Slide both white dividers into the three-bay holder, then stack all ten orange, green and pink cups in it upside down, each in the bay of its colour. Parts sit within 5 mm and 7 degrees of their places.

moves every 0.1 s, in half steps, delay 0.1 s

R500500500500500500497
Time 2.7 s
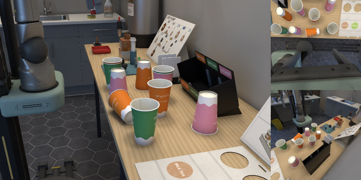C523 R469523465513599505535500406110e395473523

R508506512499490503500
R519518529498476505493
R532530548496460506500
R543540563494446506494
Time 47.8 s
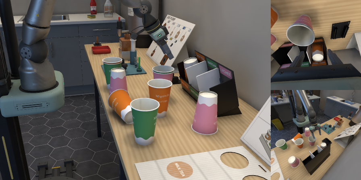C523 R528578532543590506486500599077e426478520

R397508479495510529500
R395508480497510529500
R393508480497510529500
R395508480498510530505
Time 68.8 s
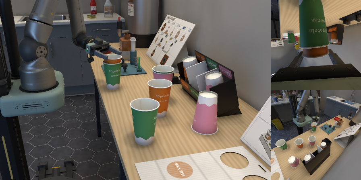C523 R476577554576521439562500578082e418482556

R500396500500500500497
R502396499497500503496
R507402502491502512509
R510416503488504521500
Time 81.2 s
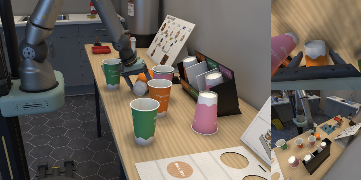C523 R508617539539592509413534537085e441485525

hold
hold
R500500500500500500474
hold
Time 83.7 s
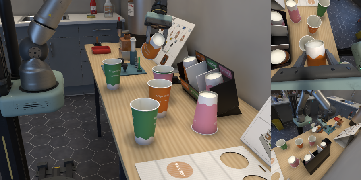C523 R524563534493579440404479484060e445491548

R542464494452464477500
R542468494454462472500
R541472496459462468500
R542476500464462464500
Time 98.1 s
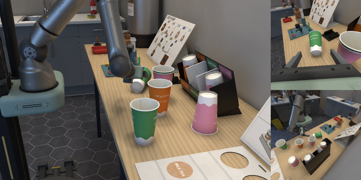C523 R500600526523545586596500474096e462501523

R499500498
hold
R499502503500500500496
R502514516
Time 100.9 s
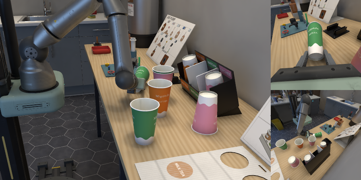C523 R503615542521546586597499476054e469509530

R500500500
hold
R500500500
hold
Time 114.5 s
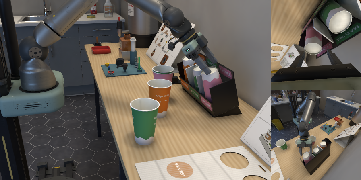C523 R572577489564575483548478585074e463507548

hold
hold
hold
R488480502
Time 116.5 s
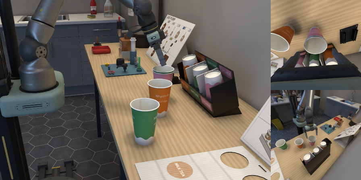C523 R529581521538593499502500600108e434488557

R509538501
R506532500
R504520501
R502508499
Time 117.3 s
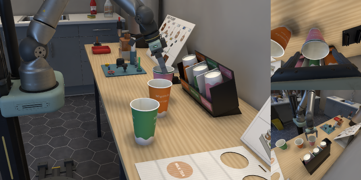C523 R531589521537593499503500600096e438490557

hold
hold
hold
hold
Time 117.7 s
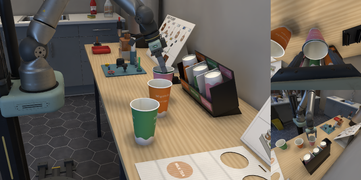C523 R531589521537593499503500600082e438490558

hold
R500476500
R500446500
R500420500e469484502
R500402500500498500500e466482499
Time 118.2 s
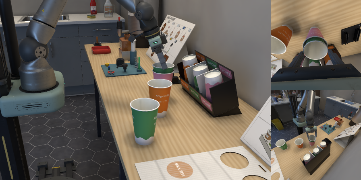C523 R531578521538593499503500600081e433488557

R500394500e464482494
R502396493
R507416466501506502500
R512440432500512500500
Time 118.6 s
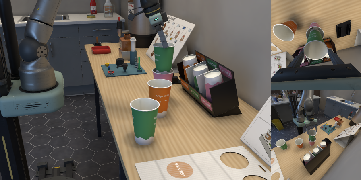C523 R531558520537593499503500600081e428485555

R516466407500516500500
R517482397500518500500e552516480
R520492393500520500500
R520498393500520500500
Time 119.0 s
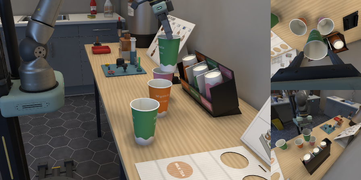C523 R535551496536593494517500598081e438487549

R519502392500518500500
R518510394500518500500
R516530401499518498500e559534464
R514552408497516499500
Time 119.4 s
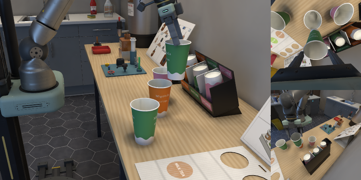C523 R539554473535593489531499595081e452494540

R514568421498514501500
R511580430500512500500
R511584435499512498500
R511584435499512498500e546544467
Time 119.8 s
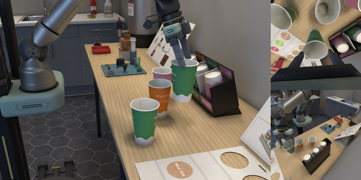C523 R542571456534593485541500591081e463502532

R510582439499510498500e546548467
R509578448500508500500
R503560467500506500500
R502542489
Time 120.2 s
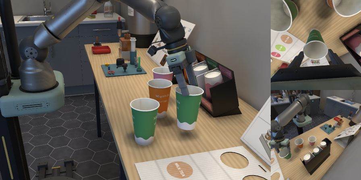C523 R544586446532593483546500589081e471512525

R500522500
R500508500498500501526
hold
hold
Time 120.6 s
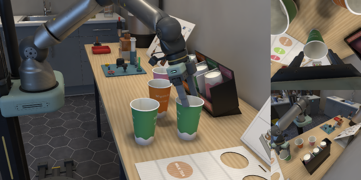C523 R544591445532593483547500588105e472513525

hold
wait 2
R490480508501500497500
R481462519499502496500
R477464550494502489500
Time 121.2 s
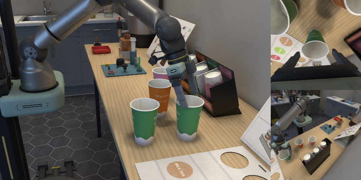C523 R543587446534593482547500588107e469509527

R475482581492502484500e441444574
R472492595489502481500e432444579
R475498598488502479500e425446569
R475498598488502479500e420448556
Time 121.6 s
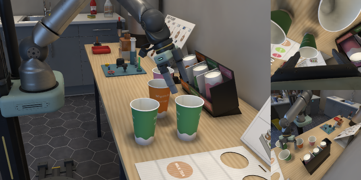C523 R537584464545586476548499588107e454496543

R473498598489502481500
R475498598489502481500
R476500593489502481500
R475502581490502484500
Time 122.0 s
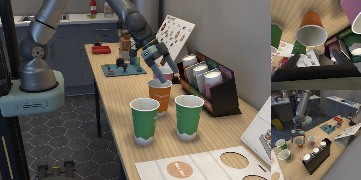C523 R530583489559574467549499587107e435485546

R481498566491502486500
R485496560491502486500
R482498574490500484500
R477500591489500481500
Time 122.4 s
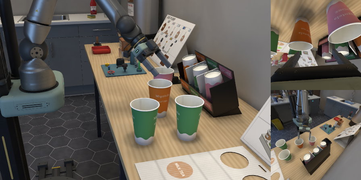C523 R527583502565565462551500586107e426479538

R474504596488502479500
R476510593489502481500
R480512575490502484500
R485512554492502488500
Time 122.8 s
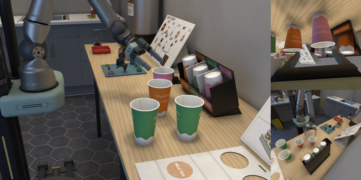C523 R521584522574551456551499586107e425481546

R494508530
R498504511
hold
hold
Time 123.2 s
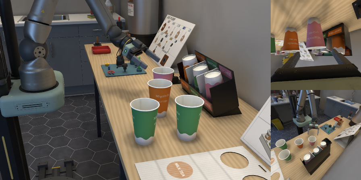C523 R519585528575547454552500585107e426482549

R512514492
R524526483
R531536480
R531538480
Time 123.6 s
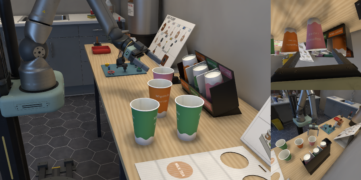C523 R523589526575547454552500585107e433485552

R535540479
R533540480
R528534484
R521526488
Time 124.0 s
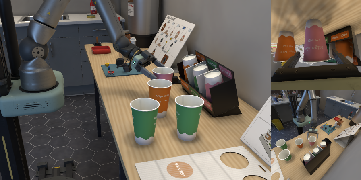C523 R531599521575547454552500585107e443492555

R512514492
R505504496
hold
R500500500
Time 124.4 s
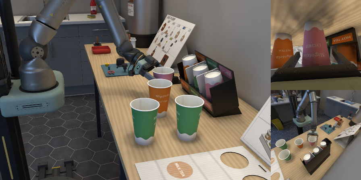C523 R533601520575547454552500585107e446494555

R500500500499500498463
hold
hold
hold
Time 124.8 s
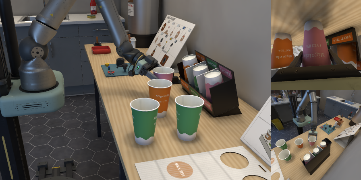C523 R533601520576546454552500585075e446494555

hold
hold
hold
R499486504502494506500
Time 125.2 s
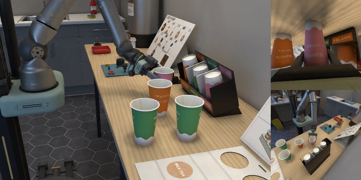C523 R533601520576547455551500586071e446494555

R499474509507484513500
R498480513512472523500
R498492524514460533500
R497498527513454538500
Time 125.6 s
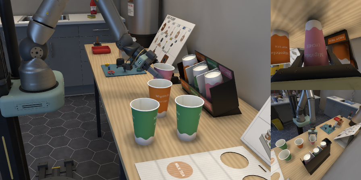C523 R533597523574562474533500594071e438486544

R494500525510454541500
R493504524506454542500
R489506523504452541500
R490508519500452542500
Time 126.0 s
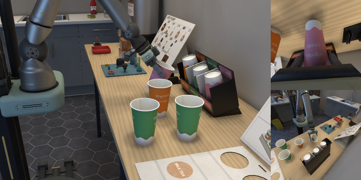C523 R530598529552586503494501600071e437483529

R490512520496454542500
R491518522493454541500
R489520517489452540500
R489522512484452539500
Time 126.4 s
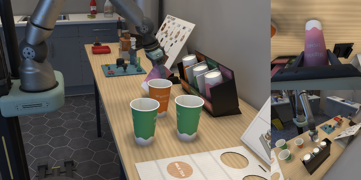C523 R528602533520598509458501591071e444487524

R490522514481454536500
R489522512478456535500e549536531
R490522508475454532500
R493522509472454529500
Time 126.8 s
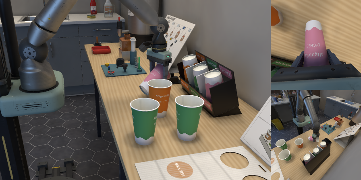C523 R526607535493600493429500570071e455495530

R493524505469456528500
R496528506470460523500
R497534503474466518500
R499534503484480510500
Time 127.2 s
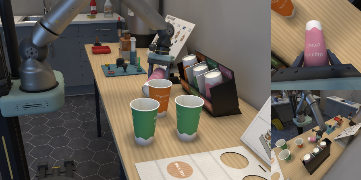C523 R525613536483594471413499549071e463503539

R500530500
R500518500
R500506500499500498525
hold
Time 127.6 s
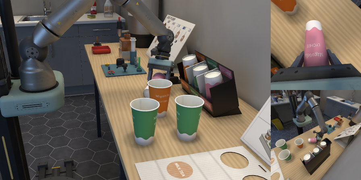C523 R525617536483593468411500546073e465506540

hold
R500500500
hold
hold
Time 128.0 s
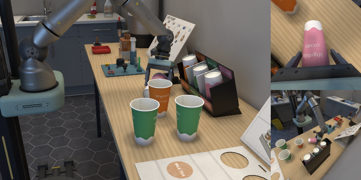C523 R525617536484593468411500546096e465506541

R499478496
R495452491
R492424488
R491412486504500501500
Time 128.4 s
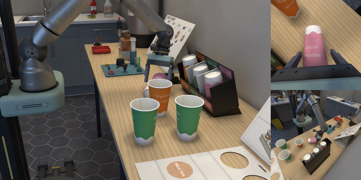C523 R524607534484593468411500546096e460501539

R483434487523500494500
R474466486542500485497
R470490481548500473500
R471506478543500459500
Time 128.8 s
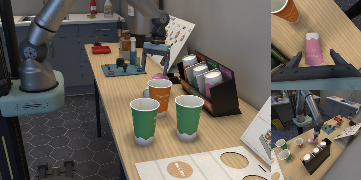C523 R519598531495600493411499546093e447489527

R472514476528500448500
R476514473512500443500
R481510475500502453500
R488508483496502470500
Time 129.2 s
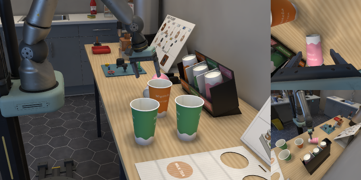C523 R513600525533594505416527547093e431480520

R495506491497502484500
hold
hold
hold
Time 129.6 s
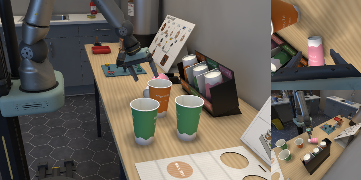C523 R513601524540592504418534547093e429480520

R508520499
R519540500500500500495
R525552500
R523556498
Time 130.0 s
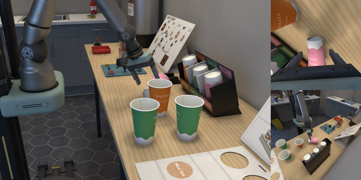C523 R517610524540592504418534547088e437483520

R521550499
R519540500
R510522499
R504508499500502500497
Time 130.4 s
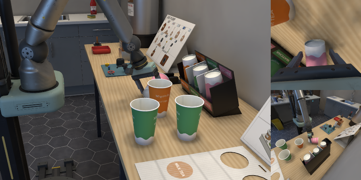C523 R520617524540592504418534547088e446488519

R500500500500502500497
hold
hold
R500500500499500498474
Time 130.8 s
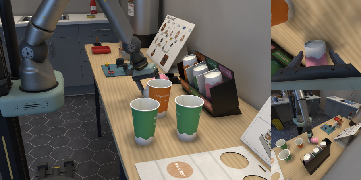C523 R520617524540592503419533548085e446488520

hold
hold
hold
hold
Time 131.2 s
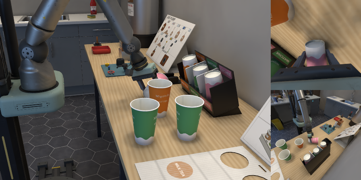C523 R520617524541591503419534548060e446488520

hold
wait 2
R503478497499496498500
R510452492495492493500
R525430481487484481500
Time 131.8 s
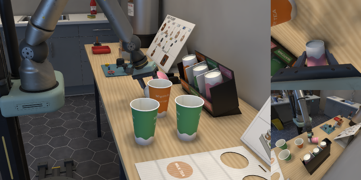C523 R521612523543590503419537545060e442486519

R539416472479476469500
R544408463473474465500
R544406463467474465500
R546406463463476466500
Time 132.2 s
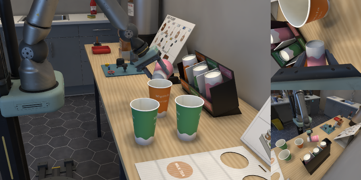C523 R532590515566575495426566514060e432481522

R544404463459480468500
R544404461455482469500e474492541
R544406461451484470500
R544412455446488474500
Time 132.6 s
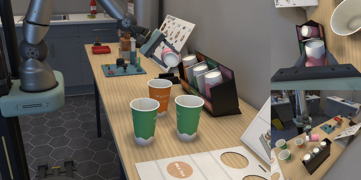C523 R541568506583553482444580479060e426479531

R544422461443492476500
R543436459441496478500
R540448458440498481500
R539460461439502483500
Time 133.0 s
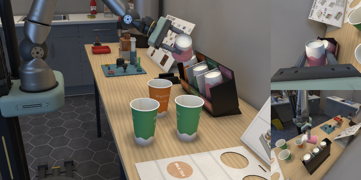C523 R551555497590528467457569442060e430482542

R538468463440506485500e561548570
R536478464438510488500e571562575
R534492463439512490500
R536520468440514493500
